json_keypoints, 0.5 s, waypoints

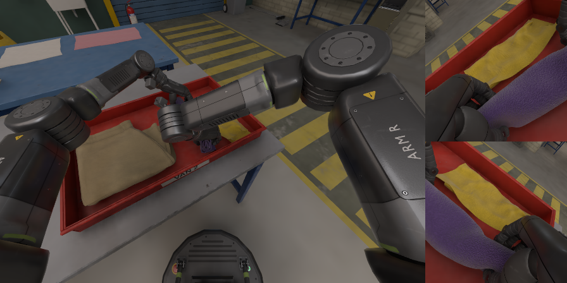R 475 36 40, 11 10 -99, 66 -75 0, 27, tips 15 26 124, 21 68 126, 4 68 125, -13 63 122, -28 65 109. L 635 126 37, -14 -5 -99, -32 95 0, 26, tips 15 -29 125, 21 -71 125, 4 -68 126, -12 -64 121, -27 -66 109. Base. Head 0 46. Camera 139 1 481, 60 0 -80, 0 -100 0
{"right": {"points": [461.7, 23.2, 158.3, 460.0, 53.2, 39.8, 490.8, 17.9, 39.7], "thumb": [14.9, 26.5, 124.3], "index": [21.0, 68.5, 125.5], "middle": [4.1, 68.2, 125.0], "ring": [-12.6, 63.0, 121.9], "little": [-27.9, 64.8, 109.1]}, "left": {"points": [652.4, 131.7, 155.6, 627.6, 147.6, 37.0, 642.4, 104.1, 37.0], "thumb": [14.9, -28.5, 124.8], "index": [21.1, -70.9, 125.4], "middle": [4.0, -68.1, 125.7], "ring": [-12.3, -63.9, 121.3], "little": [-27.1, -65.6, 109.1]}, "base": [0.0, 0.0, 0.000], "head": [-0.001, 0.798]}

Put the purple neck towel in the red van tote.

{"right": {"points": [454.0, 35.4, 151.4, 453.0, 64.8, 32.8, 482.6, 30.8, 32.7], "thumb": [14.9, 27.4, 124.1], "index": [21.0, 68.0, 125.4], "middle": [4.1, 68.9, 124.9], "ring": [-12.6, 62.7, 121.8], "little": [-27.8, 64.8, 109.1]}, "left": {"points": [645.6, 144.3, 148.7, 620.9, 159.4, 30.2, 635.1, 117.6, 30.1], "thumb": [14.7, -29.9, 124.5], "index": [21.1, -70.1, 125.3], "middle": [4.0, -68.1, 125.3], "ring": [-12.4, -63.7, 121.2], "little": [-27.0, -65.5, 109.1]}, "base": [0.0, -0.1, 0.000]}
